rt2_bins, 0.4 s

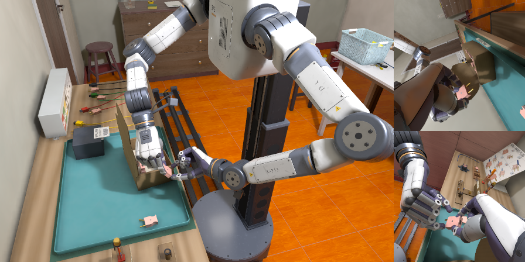R 395 203 159, -26 8 -96, 29 96 0, 7, tips 15 32 124, 16 63 125, 7 45 63, -10 43 56, -22 42 51. L 362 218 148, 89 -28 -36, 29 96 -4, 19, tips 15 -24 124, 15 -71 125, 6 -44 73, -10 -40 65, -21 -39 58. Base. Camera 540 865 792, -29 -75 -59, -94 35 1

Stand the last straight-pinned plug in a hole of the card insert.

0 125 102 130 120 111 133 255 128 128 128 128 128 128 128 128 128 128 128 128 128 128 128 124 128 152 98 174 134 194 128 132 128 128 125 128 128 128 128 128 128 129 128 128 129 128 128 128
